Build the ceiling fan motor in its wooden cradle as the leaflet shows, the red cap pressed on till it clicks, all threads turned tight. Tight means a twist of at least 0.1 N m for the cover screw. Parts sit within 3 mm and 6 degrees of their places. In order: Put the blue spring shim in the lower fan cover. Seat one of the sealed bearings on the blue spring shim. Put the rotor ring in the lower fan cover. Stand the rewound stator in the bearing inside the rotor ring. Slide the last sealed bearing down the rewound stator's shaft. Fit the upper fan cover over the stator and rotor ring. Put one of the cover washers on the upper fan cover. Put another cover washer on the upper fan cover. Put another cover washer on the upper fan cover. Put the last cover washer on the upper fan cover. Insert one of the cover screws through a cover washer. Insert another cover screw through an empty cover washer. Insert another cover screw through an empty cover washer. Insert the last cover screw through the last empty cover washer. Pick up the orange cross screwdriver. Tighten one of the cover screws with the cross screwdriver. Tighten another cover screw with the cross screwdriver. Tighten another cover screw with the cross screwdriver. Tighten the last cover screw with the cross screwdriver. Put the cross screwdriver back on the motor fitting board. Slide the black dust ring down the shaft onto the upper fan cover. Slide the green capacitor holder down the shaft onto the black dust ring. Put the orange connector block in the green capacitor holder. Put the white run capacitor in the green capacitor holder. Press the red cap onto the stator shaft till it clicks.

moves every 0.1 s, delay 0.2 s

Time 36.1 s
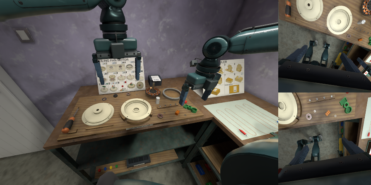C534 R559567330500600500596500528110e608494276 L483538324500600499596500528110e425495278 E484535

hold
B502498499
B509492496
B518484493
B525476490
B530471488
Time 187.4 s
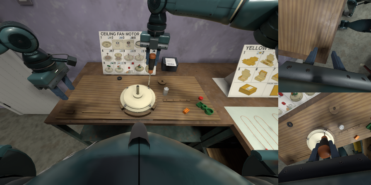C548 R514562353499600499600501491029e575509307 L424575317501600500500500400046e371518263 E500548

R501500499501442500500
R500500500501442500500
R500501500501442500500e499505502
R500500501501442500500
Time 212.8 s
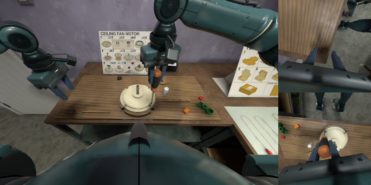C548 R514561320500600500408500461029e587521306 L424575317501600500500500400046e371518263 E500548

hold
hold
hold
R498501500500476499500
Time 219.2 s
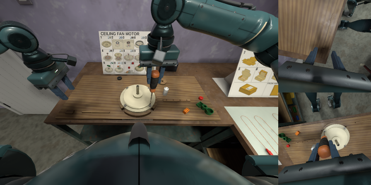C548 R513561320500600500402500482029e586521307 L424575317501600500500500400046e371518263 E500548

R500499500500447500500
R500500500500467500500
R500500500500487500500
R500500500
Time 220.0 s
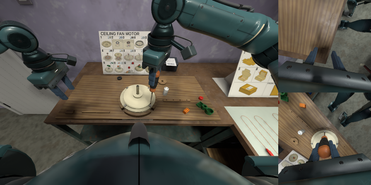C548 R513561320500600500448500415029e586523308 L424575317501600500500500400046e371518263 E500548

R500506500500487500500
R500509500500499500500
R500507500500524500500
R500504501501547500500
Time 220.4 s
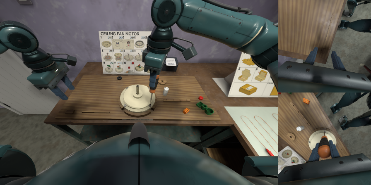C548 R513563319500600500463500407029e586523308 L424575317501600500500500400046e371518263 E500548

R500504501501557500500e501493498
R500504501500560500500e502491497
R500504501500560500500e502491497
R500504500500560500500e502491497
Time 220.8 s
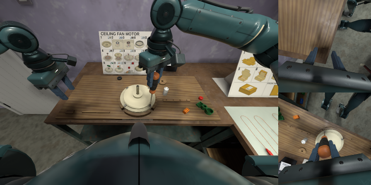C548 R513563320501600500413501450029e586522307 L424575317501600500500500400046e371518264 E500548

R500504500500560500500
R500504500500561500500
R499504500500561501500
R499504500500560501500e501490496
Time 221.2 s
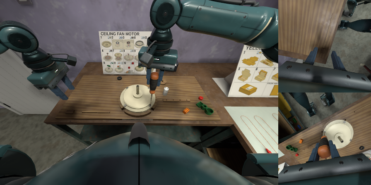C548 R513563320501600500406501535029e586518306 L424575317501600500500500400046e371518264 E500548

R499504500500560501500e501489496
R499504501500560501500e501490496
R499504501500560501500e501491496
R498504501500560501500e501491496
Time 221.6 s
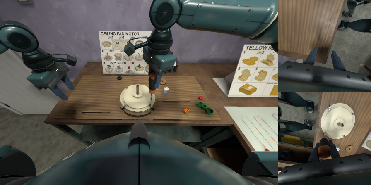C548 R513564320501600500468501595029e586514305 L424575317501600500500500400046e371519264 E500548

R498504500501560501500e501490496
R498504500501560501500e501491496
R499504501501560502500e501490495
R499504501501560502500e501489494
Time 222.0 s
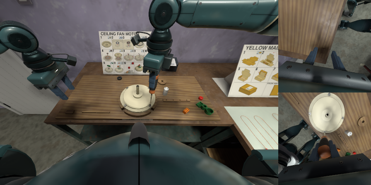C548 R513564319502600499553500585029e586509303 L424575317501600500500500400046e371519264 E500548

R499504501501560502500e500488494
R498504501501560501500e499488494
R498504502501560501500e498487493
R499504502501560501500e498487493
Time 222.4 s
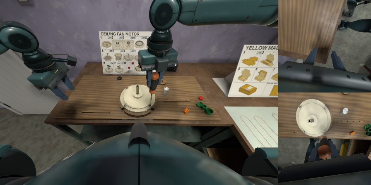C548 R513564319501600499599499514029e586504301 L424575317501600500500500400046e371519264 E500548

R499504501501560501500e498486493
R499504501501561501500e497485492
R499504501501560501500e495485491
R499503501501556501500e495486491
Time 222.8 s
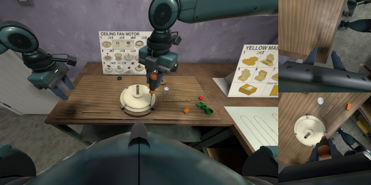C548 R513564319501600499574499433029e584498298 L424575317501600500500500400046e371519264 E500548

R499498501501536501500
R499493501501510501500
R499492501501478501500
R500496500501454500500
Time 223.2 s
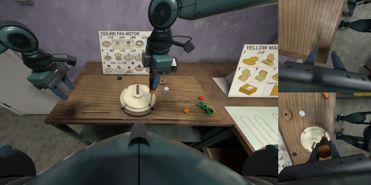C548 R513563319501600500519500402029e582492294 L424575317501600500500500400046e371518263 E500548

R501500500500444500500e505514508
R500500500500442500500
R500499500500441500500
R500500500500441499500e503515508
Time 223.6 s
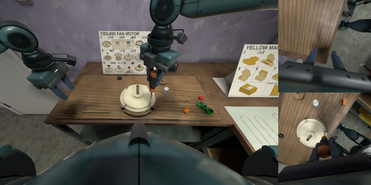C548 R513561320500600500575501434029e584496296 L424575317501600500500500400046e371518263 E500548

R500500500500442499500
R500500500501441500500e502512506
R501500500500441500500
R501500500500441500500
